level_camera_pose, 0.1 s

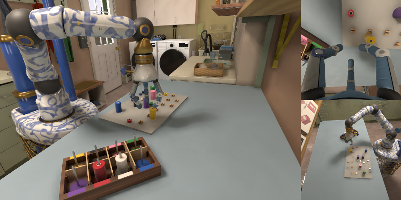R -24 253 568, 0 100 -1, 84 0 54, 46, tips 0 -31 147, 27 16 146, -27 16 146. Base. Camera 365, -2 39 92, 100 5 0
R494563392500600499584500554046t500500500i500500500m500500500 B500500500

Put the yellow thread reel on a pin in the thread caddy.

R498566403500600500576500565046
